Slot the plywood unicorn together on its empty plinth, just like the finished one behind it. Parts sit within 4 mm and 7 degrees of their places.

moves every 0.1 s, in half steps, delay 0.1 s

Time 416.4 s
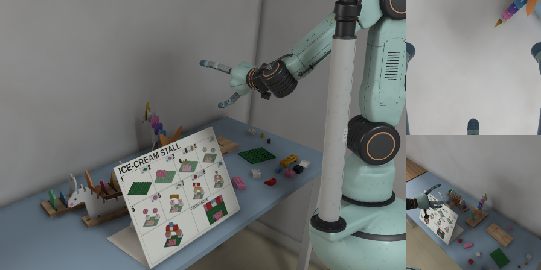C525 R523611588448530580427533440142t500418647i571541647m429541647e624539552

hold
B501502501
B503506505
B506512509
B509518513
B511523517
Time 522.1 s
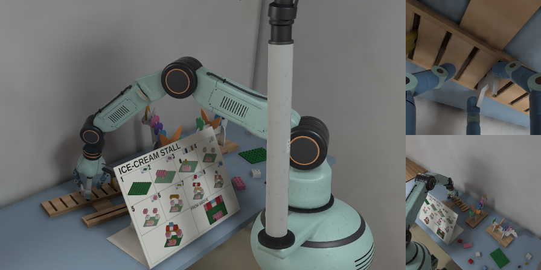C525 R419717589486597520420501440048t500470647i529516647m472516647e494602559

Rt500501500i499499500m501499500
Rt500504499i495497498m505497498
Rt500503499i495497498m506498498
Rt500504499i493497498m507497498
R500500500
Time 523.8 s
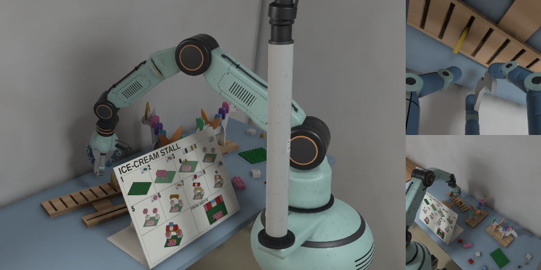C525 R433693603485597520421501439040t500475645i527514646m474513646e508581564

R566442564499498499500
R568444565
R571446565
R571448565
R569450567500498500500
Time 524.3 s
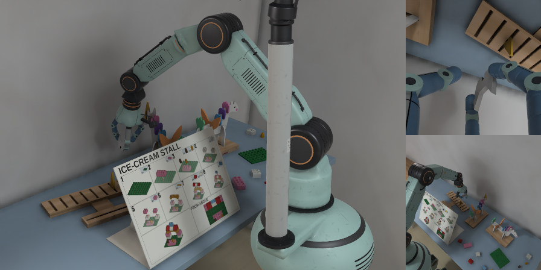C525 R452678621485597520421500438040t500475645i527514646m474513646e522568569

R571450568
R571452568501498499500
R571456568
R571456568499498499500
R573458568
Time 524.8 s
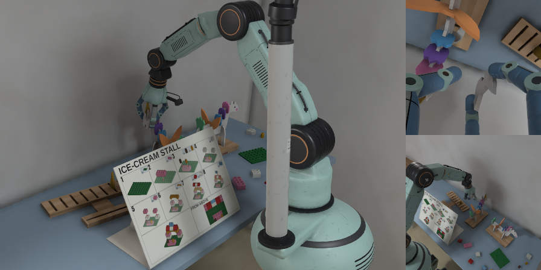C525 R471665640485597519423500437040t500475645i527514646m474513646e535562574

R573460568500498500500
R572460570
R573462571501498499500
R573466571
R573466571500498500500
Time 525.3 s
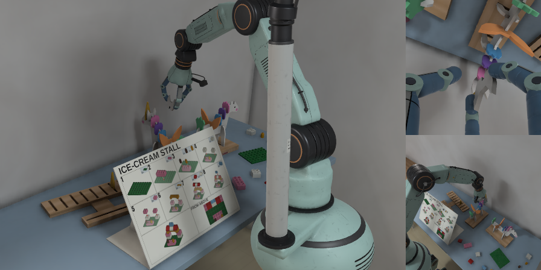C525 R491654659484597519424500435040t500475645i527514646m474513646e544560579

R575468572500498500500
R576472571
R576476571501498499500
R576478574
R576482574500498500500
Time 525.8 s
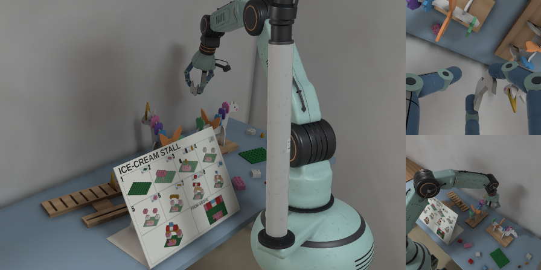C525 R510647677484597518425500434040t500475645i527514646m474513646e552564588

R578488575
R578494575
R578504575
R576520574501498499500
R569536567
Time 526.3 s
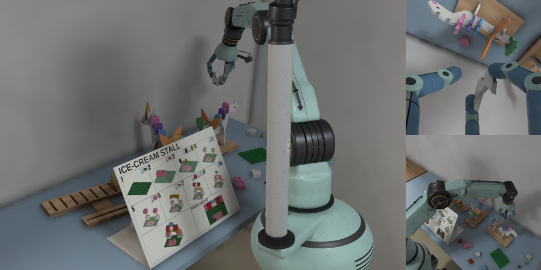C525 R532646698484597518426500433040t500475645i527514646m474513646e560577603

R555556555
R543572542
R524570522
R508556509
R501530501
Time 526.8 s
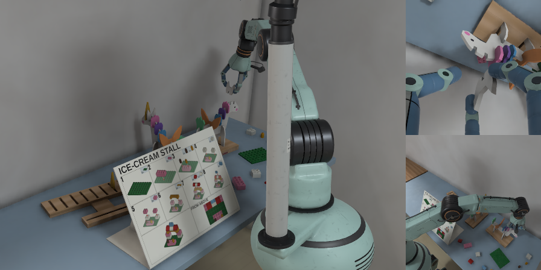C525 R543663709484597518426500432040t500475645i527514646m474513646e564589612

R500508500500500500500
hold
hold
R500502500499500496500
R500506500497500494500
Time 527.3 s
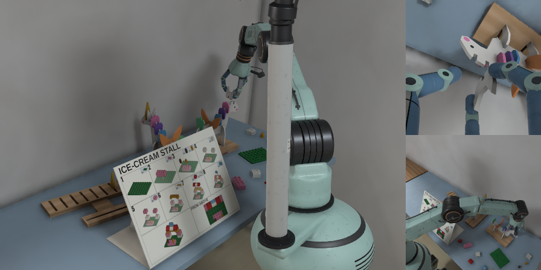C525 R543665709485597517426501432040t500475645i527514646m474513646e564590613

R500506500496500493500
R500504500495500491500
R500504500495498491500
R499506501496498493500
R499504501497500491500
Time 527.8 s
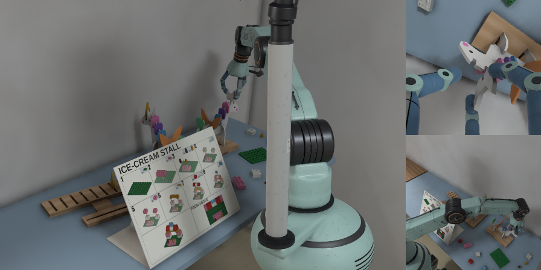C525 R543666709492599513427503432040t500475645i527514646m474513646e562595615

R500506500497500491500
R500508500497500494500
R500512500
R500516500
R500516500
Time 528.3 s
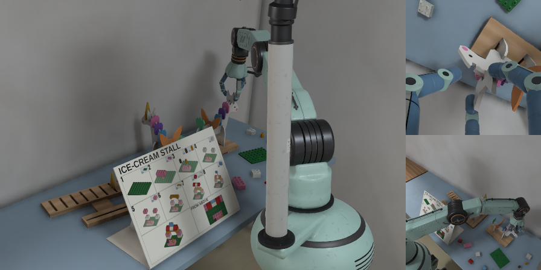C525 R544669709496599511427505432040t500475645i527514646m474513646e561599616

R499516501
R500516500
R500516500
R500514500
hold
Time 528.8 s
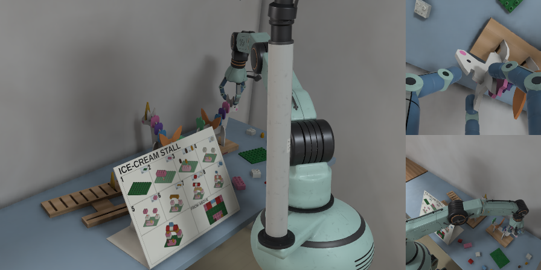C525 R544673709496599511427505432040t500475645i527514646m474513646e561600617

R500502500
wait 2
R503500503i495499499m505500499
R506498506t500496501i498501500m501502500
Rt500489501i504504500m495505500
Rt500488501i505505500m494505500
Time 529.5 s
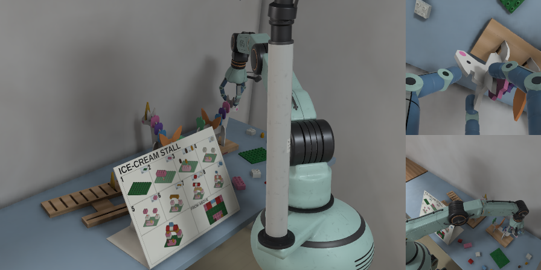C525 R544673710496599511427505432045t500471646i528515647m472515646e561601617

Ri506505500m494505500
Rt500496500i503502500m497502500
hold
hold
hold
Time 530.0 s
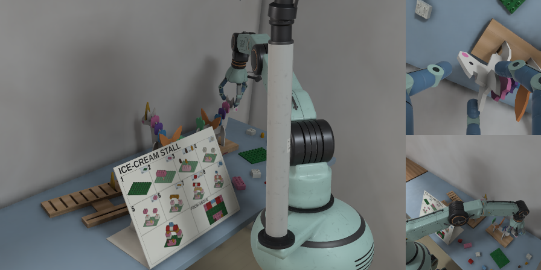C525 R544673710496599511427505432059t500462646i533519647m467519646e561601617

hold
R499472499
R495446491
R478432471
R459434451t500506500i495497500m505497500
R444448432t500503499i496498499m503498499
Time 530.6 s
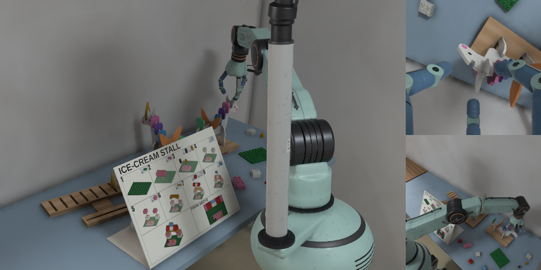C525 R541662706496599512427505432059t500462646i533519647m467519646e559589611

R437466422499502501500t500512497i484491495m515491495
R432478421500502503500t500504500i496498500m504498500
R431486419i498499501
R431494419501502501500t500501502i501500503m499500503
R428500419500502503500t500503499i496498499m503498499
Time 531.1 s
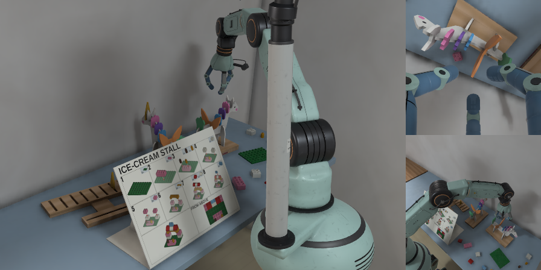C525 R523655685495599513426505433042t500470646i524514646m475514646e552569594

R430504421500502503500t500515494i481489491m519489491
R432508421501502504500t500505499i494496498m506497498
R432510421501502504500t500510497i488493495m512493495
R431512422500502503500t500493504i511506505m491506505
R430516423500502503500t500493503
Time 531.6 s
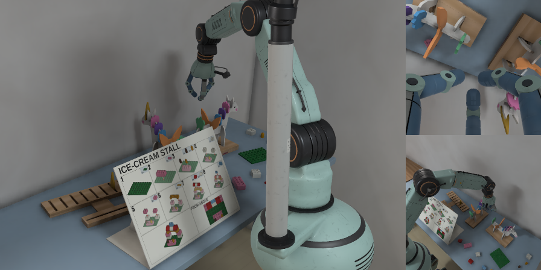C525 R504656662492599515424504435014t500482643i511506642m488507641e546560581

R430520423501502504500
R430522421501502504500
R431522422501502504500
R431526422501504504500
R431530425
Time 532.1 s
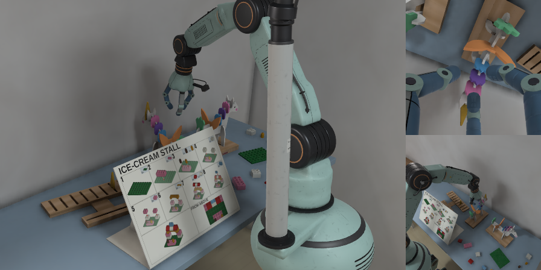C525 R483663639490598517422503437037t500473647i523513647m478513646e540557571

R430532426500502503500m499500500
R431534428501502504500
R432538426
R432540429500502503500
R431546431501502504500
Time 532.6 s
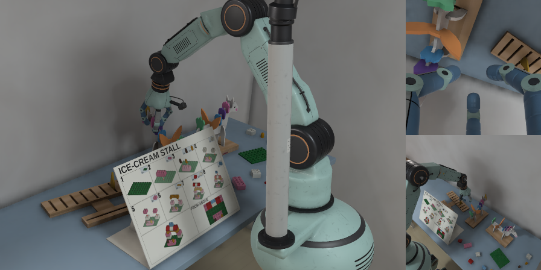C525 R464673619488598519421502439037t500473647i523513647m477513646e530561566

R432550435
R435558438501502501500
R436562445
R442572453500502503500
R451574469
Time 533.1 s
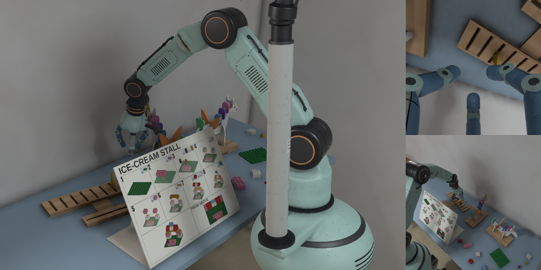C525 R448687604487597520420502440037t500473647i523513647m477513646e516571563

R466568485
R482556498
R491530503
hold
hold
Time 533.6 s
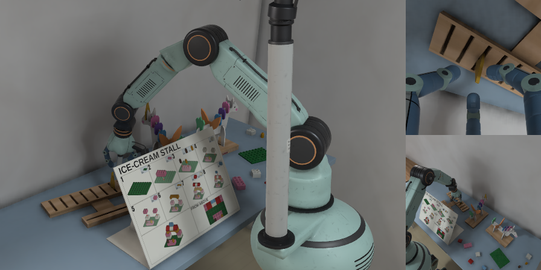C525 R441701601486597520420501440037t500473647i523513647m477513646e509580564

hold
R498518504
R494536508501498501500
R491546511
R493550513
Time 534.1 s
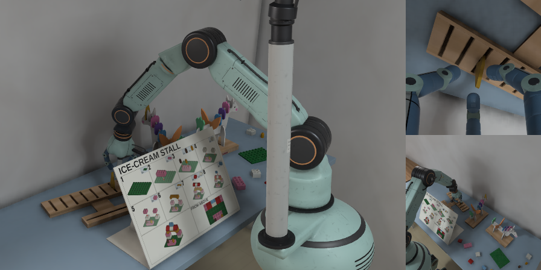C525 R441706602486597520420501439037t500473647i523513647m477513646e506584566

R494550511
R494544511t500505500i495497500m505497500
R496532507i491495500m509495500
R497518503t500505500i495498500m504498500
R499510501t500505500i495497500m504498500
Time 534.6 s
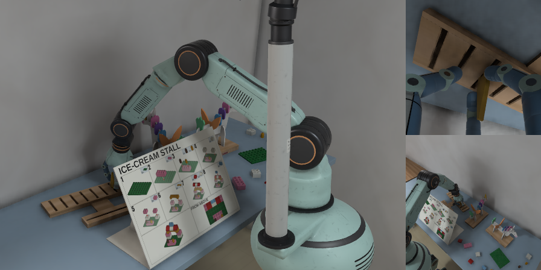C525 R439717605486597520420501439026t500478647i518510647m482510647e503592568

Rt500505500i500501500m500501500
Rt500502499i495498498m505497498
Rt500501498i494497497m507497497
Rt500503498i492496497m508496497
hold
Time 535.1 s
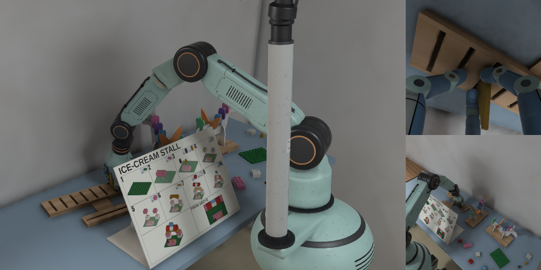C525 R439718605485597520420501439017t500483645i514507645m485508645e503593569

R500498500t500502500
R500486500
R500474500
R504456502t500501500m501499500
R508442506
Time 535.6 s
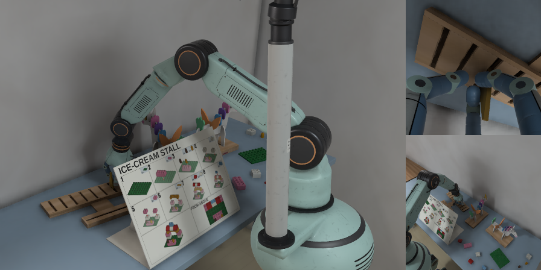C525 R439712605485597521420501439009t500485645i509505644m490506644e505588568

R517426515t500498501i503502502m498501502
R526414525t500498502i505503503m496503503
R536412535
R543418542
R548422548500498500500
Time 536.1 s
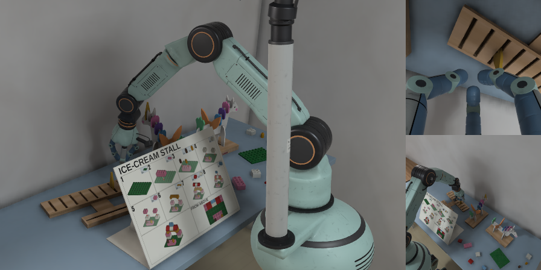C525 R446692611485597521420501439016t500484647i514508646m486508647e516573568

R553428552m499500500
R558430555
R560434557500498497500
R559440559
R561444561500498500500
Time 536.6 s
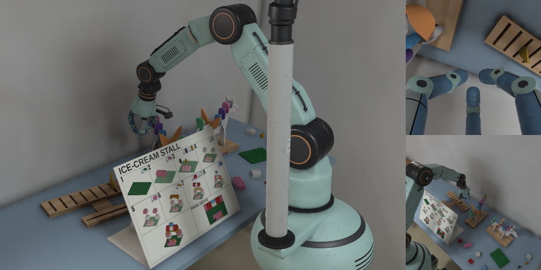C525 R462671628485597520422501438017t500483647i514508647m485508647e530563570

R562448562
R565448562
R565452562500498500500
R566454567
R568458568500498497500
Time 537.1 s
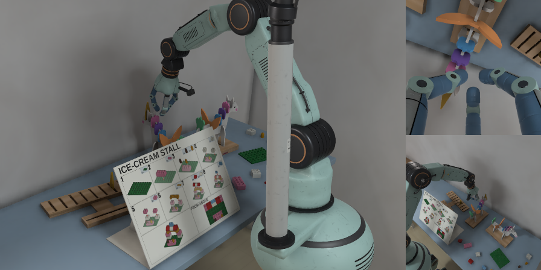C525 R478659644484597520423500436017t500483647i514508647m485508647e541558573

R571460568500498497500
R566464567
R568466568500498500500
R571470568
R573472571501498499500
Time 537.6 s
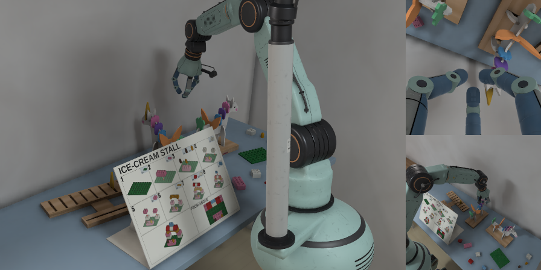C525 R499647664484597519424500435017t500483647i514508647m485508647e548558579

R572474572501498499500
R572478572
R573484574500498500500
R572488572
R575494575
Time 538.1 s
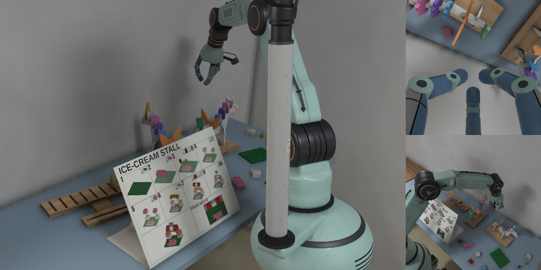C525 R517642682483597518425500433017t500483647i514508647m485508647e555565591

R572502572
R573512571503498500500
R572522570
R569538569
R559552562500500500500
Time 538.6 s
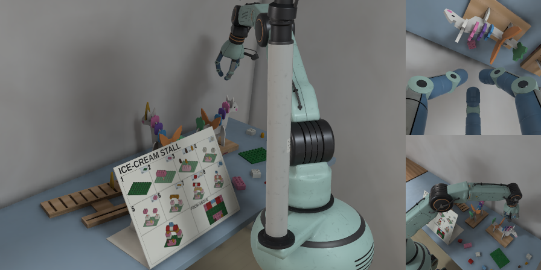C525 R539647704483597519426500433017t500483647i514508647m485508647e563579606

R546568548
R530578532
R515570516
R506552506
R500526503
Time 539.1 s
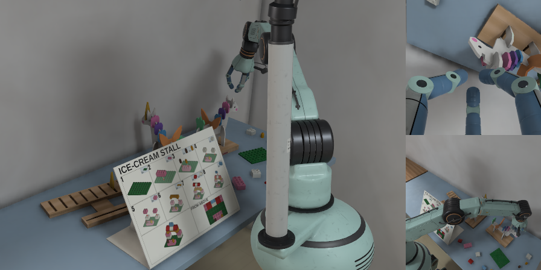C525 R547664712483597518426500433017t500483647i514508647m485508647e566592614

R500510500
hold
hold
R494474494
R486450486
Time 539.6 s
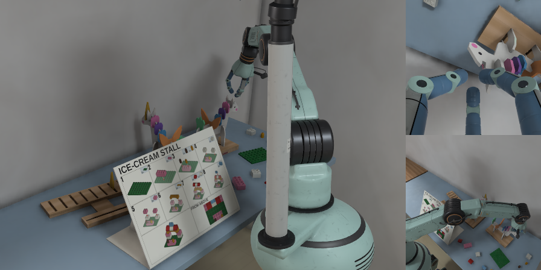C525 R547665711483597519426500433017t500483647i514508647m485508647e566591613

R467448462
R449460438
R438474424
R431486419t500494500i505503500m496503500
R432496421t500490500i509505500m491505500
